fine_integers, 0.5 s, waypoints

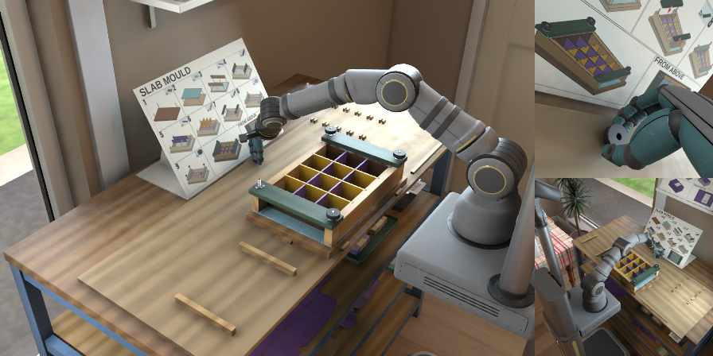R 661 51 28, 0 0 -100, 81 -58 0, 22, tips 13 21 104, 20 55 105, 6 56 105. Base. Camera -196 1109 879, 51 -65 -56, -79 -61 -1
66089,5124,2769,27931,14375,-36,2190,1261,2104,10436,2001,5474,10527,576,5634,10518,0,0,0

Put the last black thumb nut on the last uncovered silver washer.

65840,5361,3338,27896,14435,-39,707,1347,3199,10172,1919,4770,10366,470,5036,10325,1,-1,0
